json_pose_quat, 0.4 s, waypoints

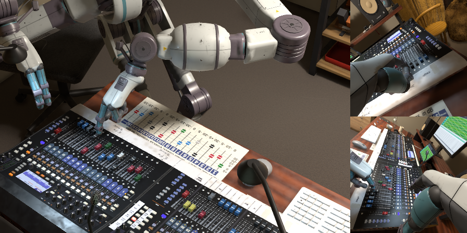R 361 -564 274, 0 0 -100, 100 0 0, 119, tips 21 -14 152, 30 130 154, 6 130 155. L 433 -349 93, 1 1 -100, -40 91 1, 0, tips 44 -96 117, 40 -136 149, 7 -50 80. Camera 1659 -816 1378, -63 34 -70, 49 87 -2
{"right": {"position": [0.361, -0.564, 0.274], "rotation": [0.000, 0.707, 0.707, 0.000], "gripper": 0.119, "thumb": [0.021, -0.014, 0.152], "index": [0.030, 0.130, 0.154], "middle": [0.006, 0.130, 0.155]}, "left": {"position": [0.433, -0.349, 0.093], "rotation": [0.004, -0.206, 0.979, 0.004], "gripper": 0.000, "thumb": [0.044, -0.096, 0.117], "index": [0.040, -0.136, 0.149], "middle": [0.007, -0.050, 0.080]}}

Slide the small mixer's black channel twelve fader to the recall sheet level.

{"left": {"position": [0.436, -0.359, 0.099], "rotation": [0.004, -0.207, 0.978, 0.004], "index": [0.040, -0.137, 0.149]}}
